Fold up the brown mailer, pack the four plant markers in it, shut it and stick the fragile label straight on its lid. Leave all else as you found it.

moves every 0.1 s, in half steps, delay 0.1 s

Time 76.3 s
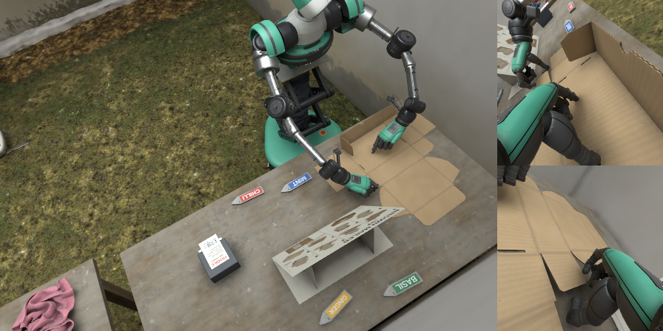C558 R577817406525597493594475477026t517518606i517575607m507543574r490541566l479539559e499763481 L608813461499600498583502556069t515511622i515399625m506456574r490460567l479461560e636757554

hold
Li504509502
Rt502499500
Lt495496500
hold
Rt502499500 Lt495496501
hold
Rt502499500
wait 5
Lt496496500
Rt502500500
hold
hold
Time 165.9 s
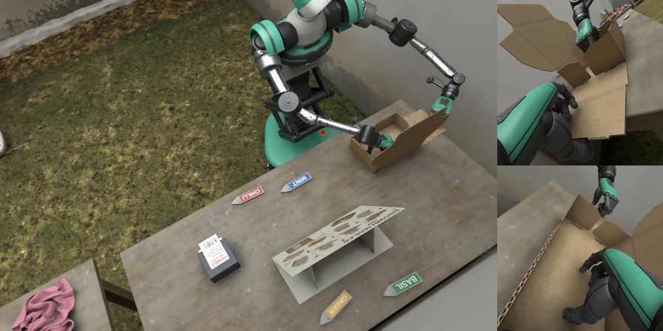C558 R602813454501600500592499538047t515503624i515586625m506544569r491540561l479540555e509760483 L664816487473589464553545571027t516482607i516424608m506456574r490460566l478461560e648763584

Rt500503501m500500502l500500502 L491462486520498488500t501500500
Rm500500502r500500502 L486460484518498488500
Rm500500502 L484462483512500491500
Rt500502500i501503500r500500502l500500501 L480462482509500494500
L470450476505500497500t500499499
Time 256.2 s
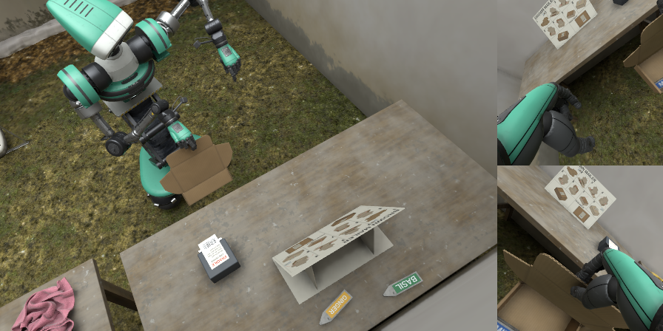C558 R398785458516597481561475425000t517539624i521551626m508549624r490543556l478542550e306792473 L442763540500600500446500584036t515488624i515418626m507456574r490459566l479461560e401718640

R499418506e535438443
R500416502500500502500t503532484i497483493m499490495e535432445
R500416502e534428448
R500416500e531426453
R500416500e528422457
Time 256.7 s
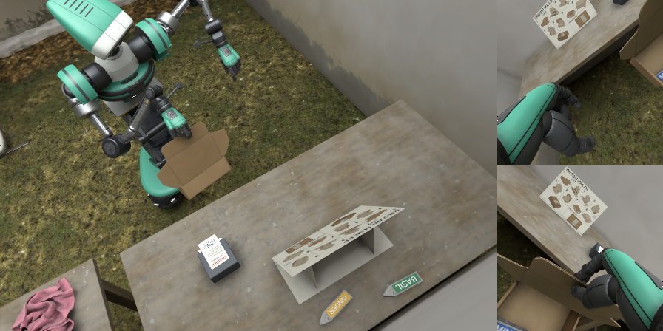C558 R399764459516597481561476425000t517539624i525550626m509551625r490543556l478542550e314775459 L442763540500600500446500584036t515488624i515418626m507456574r490459566l479461560e401718640

R500414500e524418460
R500416502e521414465
R500416502e518412470
R500416502e513410475
R500416502500500500500e509408478
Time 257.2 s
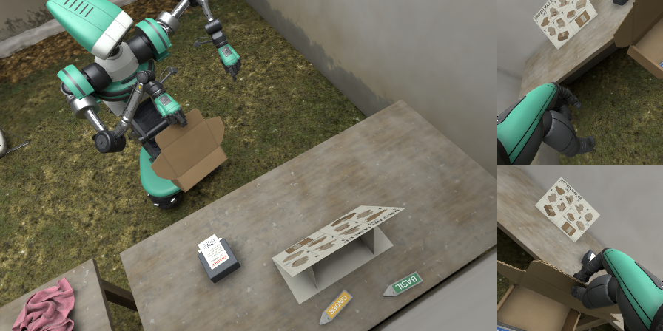C558 R399744459515597481561476425000t517539624i525550626m509551625r490543556l478542550e319754451 L442763540500600500446500584036t515488624i515418626m507456574r490459566l479461560e401718640

R500414502e506406482
R500416500e503408487
R500414500e498408492
R500416502e495408497
R500416502500500500500e493408504
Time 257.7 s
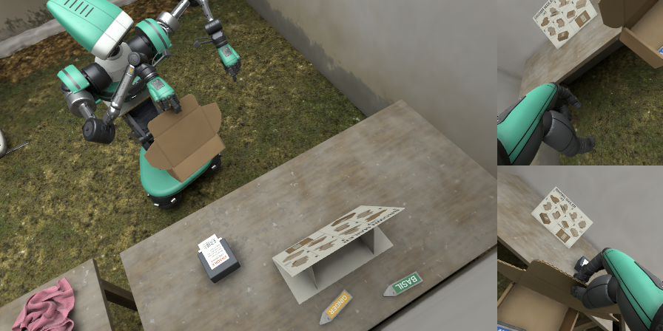C558 R399723460515597481561476425000t517539624i525550626m509551625r490543556l478542550e319730448 L442763540500600500446500584036t515488624i515418626m507456574r490459566l479461560e401718640

R500420502e489414506
R500442502e491442506
Re497476503
R500494500
hold
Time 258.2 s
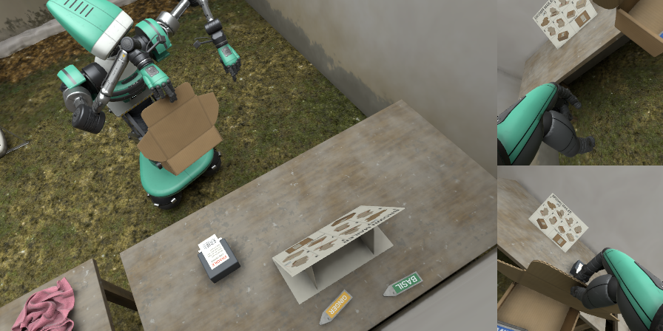C558 R400712460515597481561476425000t517539624i525550626m509551625r490543556l478542550e318718449 L442763540500600500446500584036t515488624i515418626m507456574r490459566l479461560e401718640

hold
Rt503533483i495486493m496488493
hold
hold
R498496500
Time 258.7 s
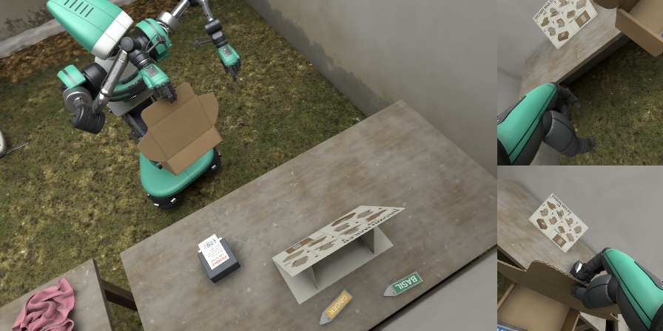C558 R400712460515597481561476425000t516539624i525550625m505551625r490543556l478542550e318718449 L442763540500600500446500584036t515488624i515418626m507456574r490459566l479461560e401718640

hold
hold
hold
hold
B503503499
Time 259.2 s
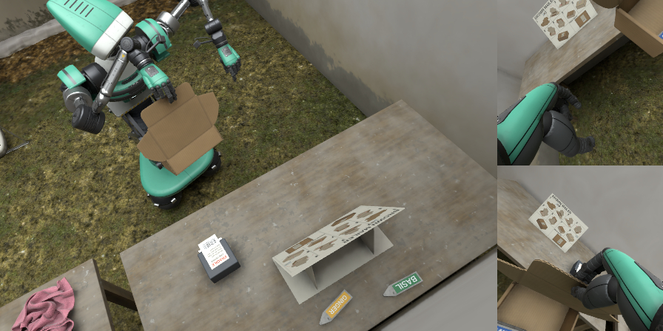C558 R400712460515597481561476425000t516539624i525550625m505551625r490543556l478542550e318718449 L442763540500600500446500584036t515488624i515418626m507456574r490459566l479461560e401718640

B508507497
B513511494
B517514493
B521518491
B525521489
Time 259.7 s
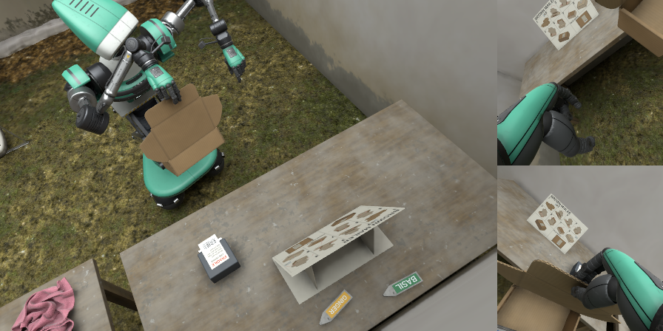C558 R406712457515597481560476423000t516539624i525550625m505551625r490543556l478542550e324718448 L451763536500600500448500585036t515488624i515418626m507456574r490459566l479461560e412718637

B528524487
B532527487
B535530485
B539532484
B541534483
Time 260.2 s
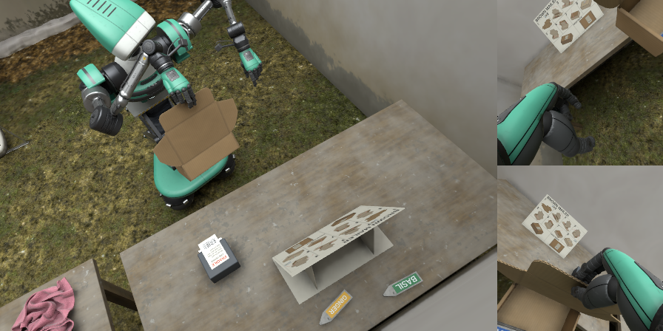C558 R423711449514597480556476421000t516539624i525550625m505551625r490543556l478542550e340718444 L471763526500600500452500588036t515488624i515418626m507456574r490459566l479461560e437718629

B543535482
B544537481
B545538481
B545538481
B546538480
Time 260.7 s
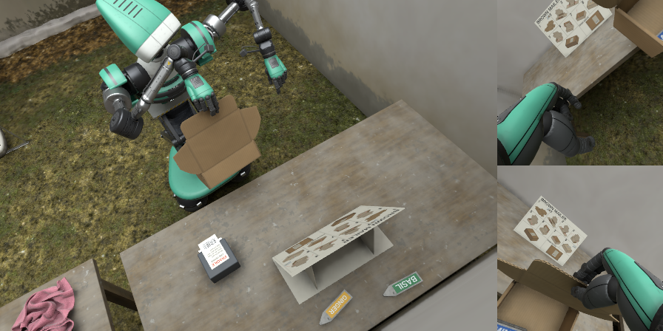C558 R445712438513597479550476417000t516539624i525550625m505551625r490543556l478542550e362718438 L498763511500600500458500591036t515488624i515418626m507456574r490459566l479461560e471718616

B546538480
B545537481
B543536482
B541535482
B539533483
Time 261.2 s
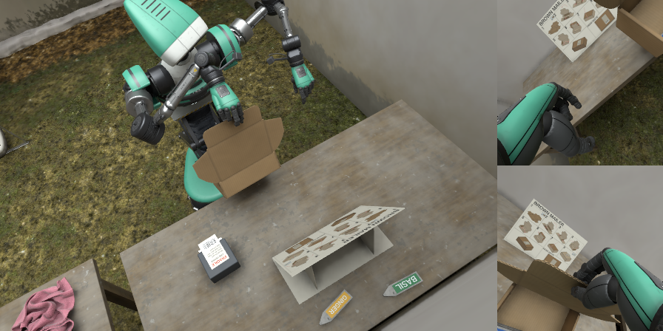C558 R465712424511597479545476414000t516539624i525550625m505551625r490543556l478542550e383718430 L523763494500600500464500593036t515488624i515418626m507456574r490459566l479461560e503718600

Rt503532483i494485493m500487492 B537530485
B534528486
B530525487
B526523488
B522519490
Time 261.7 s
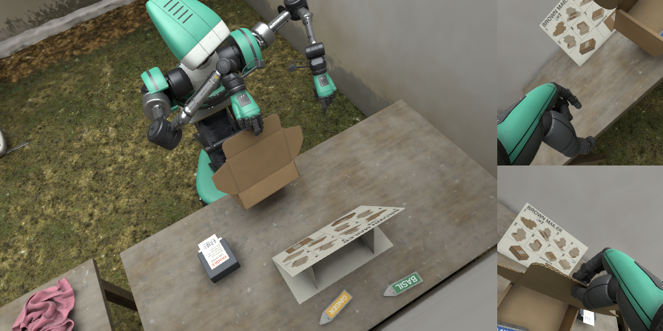C558 R480712414510597478540476412000t516538624i526549625m506551625r490543556l478542550e398718424 L541763480500600500469499595036t515488624i515418626m507456574r490459566l479461560e526718588

Ri493486493m499488493 B518516492
B514512495
B510508496
B506504498
hold
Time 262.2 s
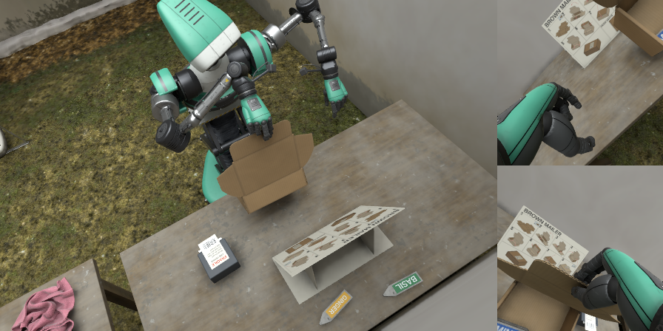C558 R486712409510597478539476411000t515539624i523550625m505551625r490543556l478542550e404718421 L548763474500600500471500596036t515488624i515418626m507456574r490459566l479461560e536718582

hold
hold
hold
hold
R500518502500498500500e487504495
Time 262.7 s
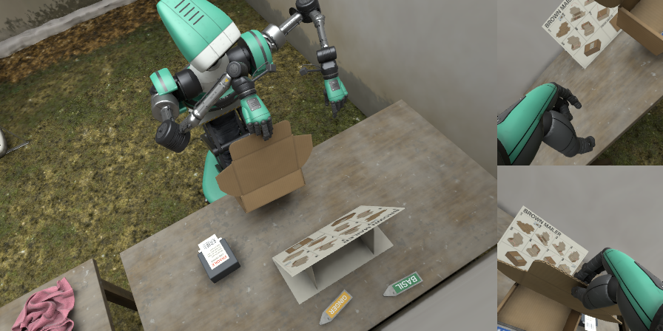C558 R486712409510597478539476411000t515539624i523550625m505551625r490543556l478542550e404718421 L548763475500600500470500596036t515488624i515418626m507456574r490459566l479461560e536718582

R501538504500496500500e478508491
R500550502500496500500e471504490
R502546502500496500500e474502491
R504536499e480502494
R503530497
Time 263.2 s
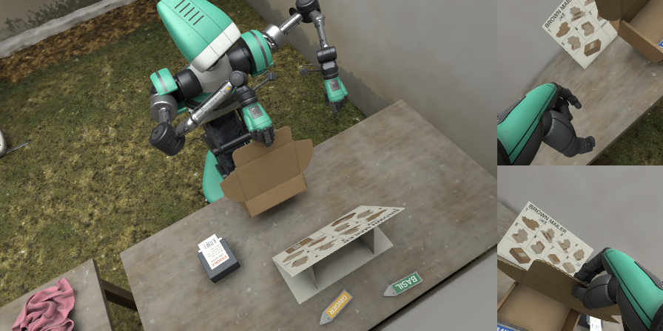C558 R487723410511597478541475412000t515539624i523550625m505551625r490543556l478542550e398720419 L548763475500600500470500596036t515488624i515418626m507456574r490459566l479461560e536718582

R505524493502500502500
R506524489
R510522481
R513522475502500502500
R516522472
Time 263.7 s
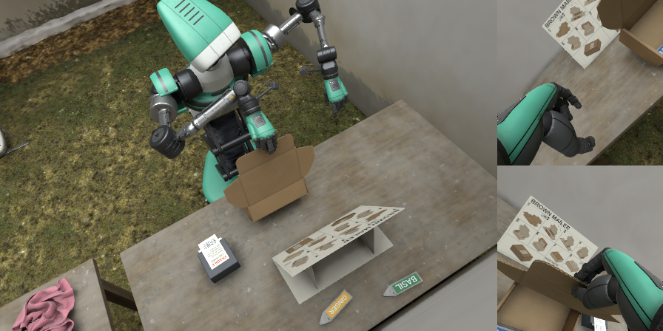C558 R489729406510597479542477412000t515539624i523550625m505551625r490543556l478542550e398723418 L548763475500600500470500596036t515488624i515418626m507456574r490459566l479461560e536718582

R517522474504500501500
R517522474504500501500
R517524474504500501500
R519524473504500501500
R517524476505500503500
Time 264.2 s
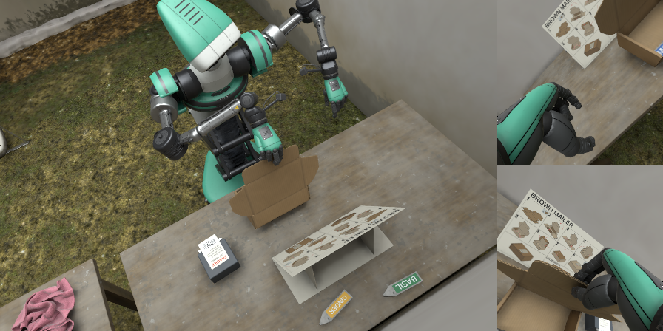C558 R493735398508598483542481411000t515539624i523550625m505552625r490543556l478542550e400726418 L548763475500600500470500596036t515488624i515418626m507456574r490459566l479461560e536718582

R517522476505500503500t503532484i496486494m500487493
R517522476504500501500
R516522478504500501500
R514520479504500501500i502487495m501485492
R514518479502500502500
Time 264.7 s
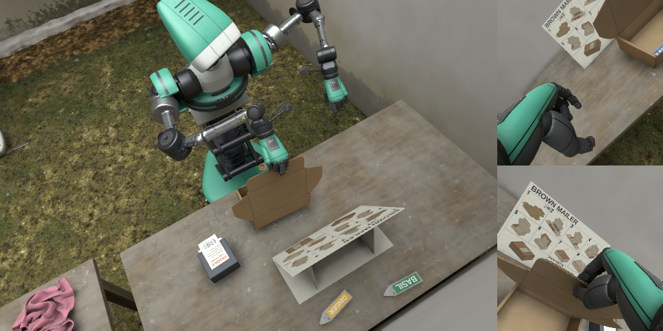C558 R497741392506599487542486411000t513540624i518552626m504552625r490543556l478542550e403728419 L548763475500600500470500596036t515488624i515418626m507456574r490459566l479461560e536718582

R514518481502500502500
R511518483502500502500t503531484i498484493m499486492e509498502
R509516484504500501500
R507514486t502531484m498488493
R506512491502500502500i498485493m496490494
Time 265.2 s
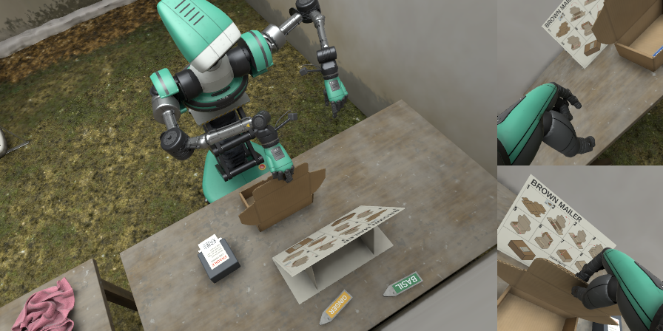C558 R500746388505599490543489410000t515540624i522551626m508552625r490543556l478542550e406729420 L548763475500600500470500596036t515488624i515418626m507456574r490459566l479461560e536718582

R503506495
Rm499487492
Ri495484493m500486492
hold
Rt502524489i497488495m500488494
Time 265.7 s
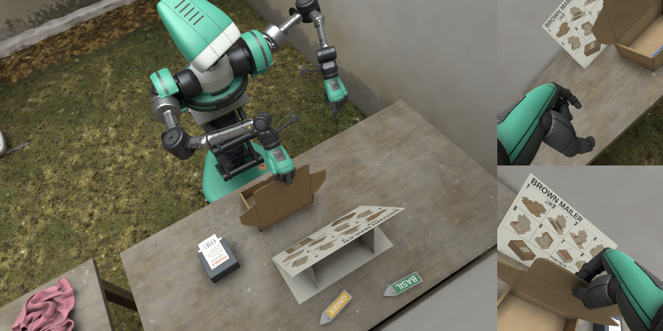C558 R501746387505599490543489410000t513540623i519551626m504552625r490543556l478542550e407729420 L548763475500600500470500596036t515488624i515418626m507456574r490459566l479461560e536718582

Rt502508497i504494498m501496498
R495502497t502499500i505500500m501500500
Rt501499500i502501500m502501500
R500496498t500499500i501502500m500502500
R500484500t500499500i501503500m500503500
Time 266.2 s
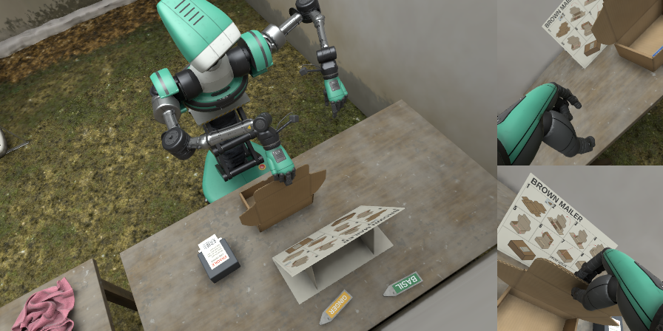C558 R500746387504599491543490410002t514537624i524553626m504554625r490543556l478542550e406729420 L548763475500600500471500596036t515488624i515418626m507456574r490459566l479461560e536718582

R498468500t500495500i501507500m500506500r500499501l500499501
R497456503t500489500i500513500m501511500r500499502l501497503
R493450508t500485500i499514499m501515500r500498506l500499504
R479448527502490502500t501483500i499517499m501517500r500499504l501499506
R461454547505478503500t501489500i499513500m501513500r500499507
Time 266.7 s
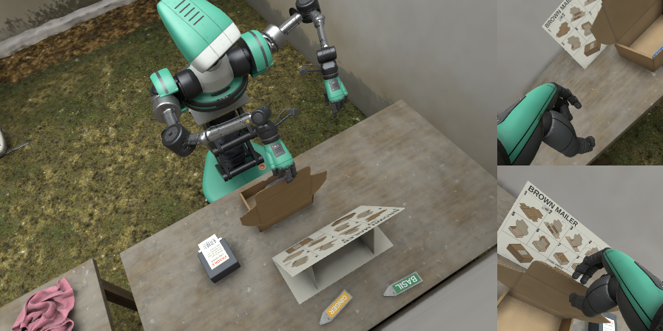C558 R499736389504600491545490411033t515522624i524569625m505571625r490541561l478540555e407724421 L548763475500600500470500596036t515488624i515418626m507456574r490459566l479461560e536718582

R439482566509464504500m501507500r500499505l500500503e436508477
R426516573511454506500r500499503l500500502e418530472
R431554558512454508500r500500502e419550476
R449578531511458506500e431560484
R469592509511464506500l501500501
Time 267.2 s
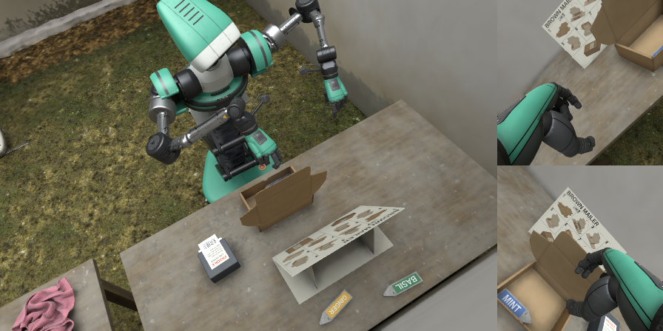C558 R484741404502600499573498431047t515516624i524577626m506578625r490540566l478540559e389732415 L548763475500600500470500596036t515488624i515418626m507456574r490459566l479461560e536718582

R479596496509470504500
R484596491509474504500l500499501
R484594491507474505500
R484594491507474503500
R484594491507474503500
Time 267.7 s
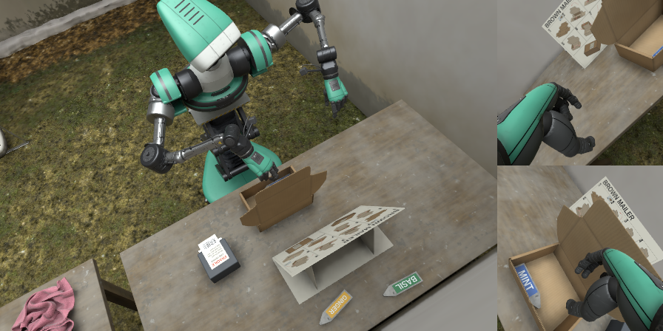C558 R479766402498600506587504451047t515516624i524577626m506578625r490540566l478539560e379746416 L548763475500600500470500596036t515488624i515418626m507456574r490459566l479461560e536718582

R483594489507474503500
R486588491507476503500e477532507
R491556494504486501500
R496522499
hold
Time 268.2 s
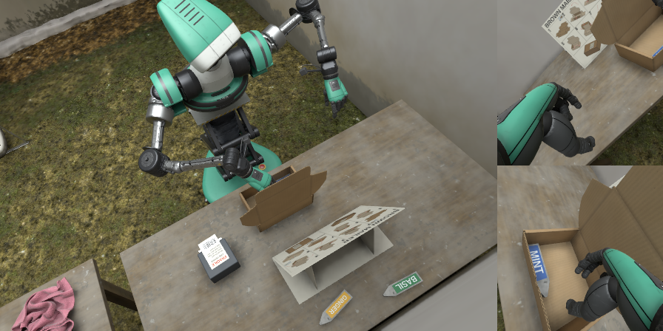C558 R476783401495599509594508466047t515516624i524577626m506578625r490540566l478539560e375753417 L548763475500600500470500596036t515488624i515418626m507456574r490459566l479461560e536718582

R498498500500500500500
hold
hold
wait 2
R502500500
hold
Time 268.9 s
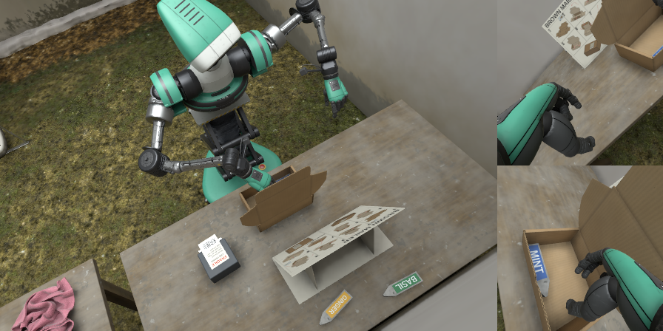C558 R476783401495599509594508466047t515516624i524577626m506578625r490540566l478539560e374753417 L548763475500600500470500596036t515488624i515418626m507456574r490459566l479461560e536718582

hold
hold
Rt500499500i500502500m500499500
Rt499493501i498509501m499491497
Rt499483502i495518501m499474480
Rt500477500i493523499m500468460
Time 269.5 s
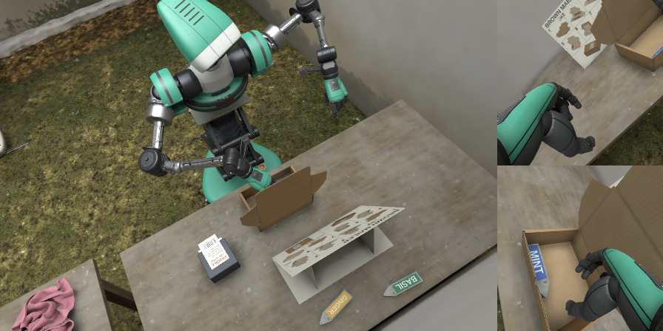C558 R476783400495599509594508466053t514508626i522588627m505565619r490540566l478539560e375753417 L548763475500600500470500596036t515488624i515418626m507456574r490459566l479461560e536718582

R500498500t501480498i494518497m500479460
Rt501488497i496510497m501493472
hold
Rm501499494
hold
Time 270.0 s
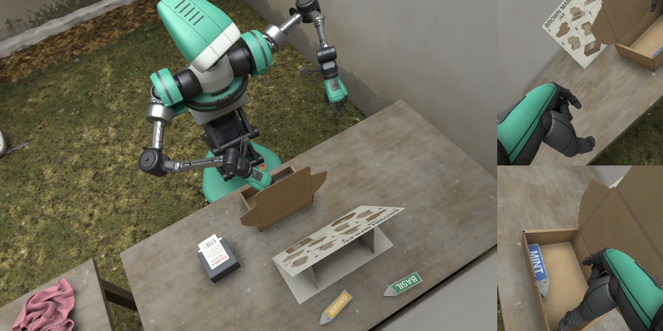C558 R476783400495599509594508466071t515488623i515604624m506544576r490540566l478539560e375753417 L548763475500600500470500596036t515488624i515418626m507456574r490459566l479461560e536718582

hold
hold
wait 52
R515530495510504490500
R530560487520506479500
R528578490520506479500
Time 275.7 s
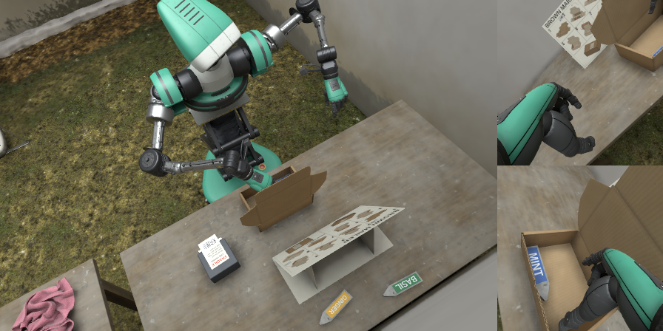C558 R479788400502599516593504464071t515488623i515604624m507543574r490540566l478539560e375757418 L548763475500600500470500596036t515488624i515418626m507456574r490459566l479461560e536718582

R518576496512504487500
R507576503505502493500
R503574505
R501564512
R501554516
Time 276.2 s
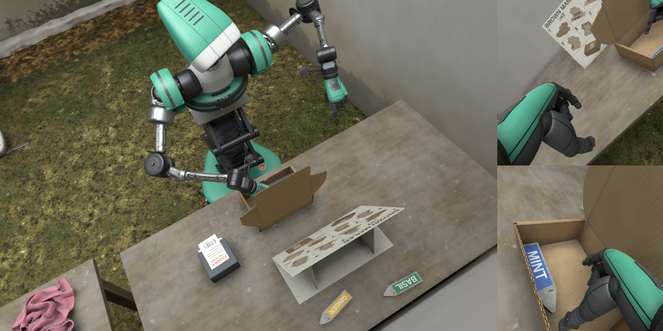C558 R482807400508597521593500463071t515488623i515604624m507543574r490540566l478539560e374766422 L548763475500600500470500596036t515488624i515418626m507456574r490459566l479461560e536718582

R500538518
R502524520e497504503
R508510519
R518502517
R522500516
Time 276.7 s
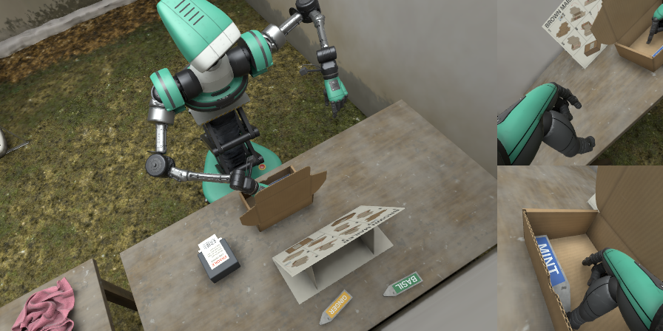C558 R484813404509597521593500463071t514488623i515604624m507543574r490540566l478539560e375768423 L548763475500600500470500596036t515488624i515418626m507456574r490459566l479461560e536718582

R521500514
R514500509
hold
Rt502502501
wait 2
R494498493504504499500t501501500i500494501 L482508475500496500500
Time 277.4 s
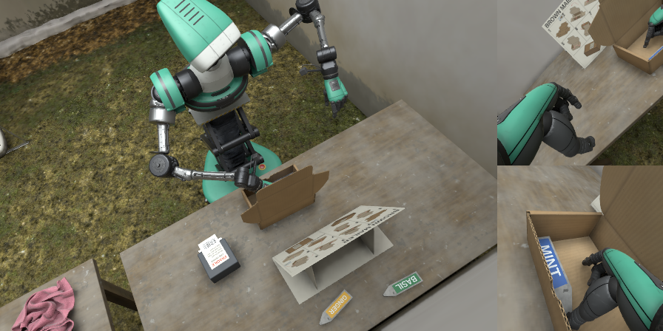C558 R487813406509597521593500463072t515487623i515604624m507543574r490540566l478539560e378768423 L548763475500600500470500596036t515488624i515418626m507456574r490459566l479461560e536718582

R489498488508506498500i500489501 L462518449500492500500
R485500489509506496500i500488500 L451524433500490500500
R486502493509502496500 L451524433500488500500
R487500499509498496500i500492499 L451524435498488500500
R492498500509498496500t500508502i500497500 L453524434498490500500
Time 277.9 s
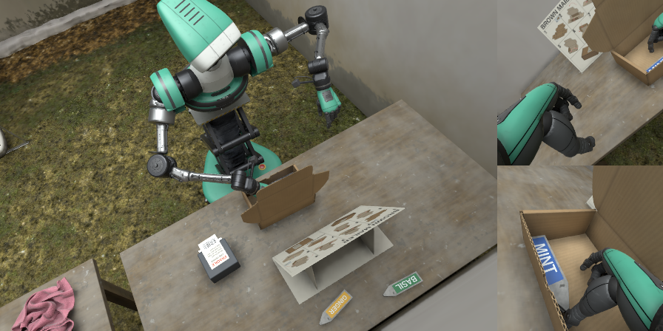C558 R484813405512596527592500460064t515488623i515590625m507543574r490540566l478539560e375769424 L538768462499600501463499593036t515488624i515418626m507456574r490459566l479461560e547734565

R495500503509498496500t500518504i500487501m500500498r500500498l501501498 L455524434500492498500
R495500503509498496500t500530503i501477498m500500497r500500497l501500497 L457524432500492498500
R494500501509496496500t501535499i503469495m500500497r500500497l501500497 L456524430
R494500501509498496500t500492499i500499500m500500502r500500501l500500501 L458522429500496500500e496550403
R497502503509498496500t501496500i500499500m500500501r500500501l500500501 L462522428
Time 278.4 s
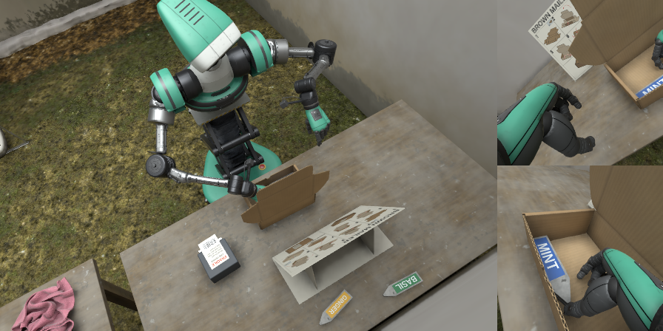C558 R483812405514593535593500463018t515519626i517560623m507543571r490540563l479539557e373770424 L527774445500600500458500591036t515488624i515418626m507456574r490459566l479461560e550754539

R495502503508498498500t500491499i498510502m500500502r500500502l500500502 L465524430500498498500
R495500503506498499500t499509497i499509501m500500501 L466524428
R493500504502498500500t499506496i499515501l500500501 L468524429
R493500504t500502498 L472526438
R492500502500498500500t500497500 L477534450
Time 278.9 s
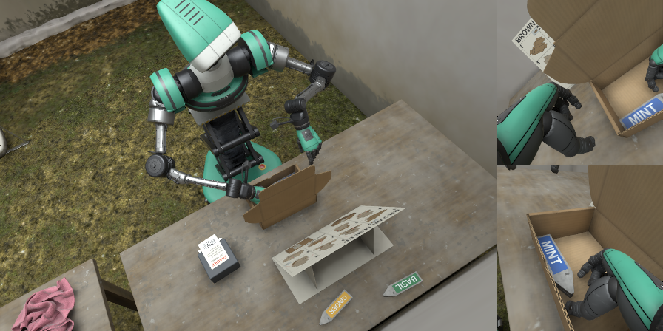C558 R481813406515591539593500464031t515515624i515578625m507543574r490540566l479539559e372771425 L518780427500600501456500590036t515488624i515418626m507456574r490459566l479461560e544761519

R495498503500496500500 L484542465
R495498503 L491544477
L496530489
hold
hold
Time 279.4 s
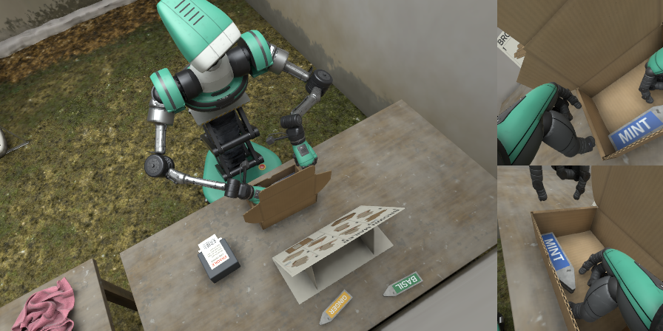C558 R480813407514591539594500466036t515512624i515582625m507543574r490540566l479539559e371771425 L515789419500600500456500590036t515488624i515418626m507456574r490459566l479461560e541765515

hold
R500500500
hold
L500498502
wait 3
R505500505 L503512495
R508502509 L506526491
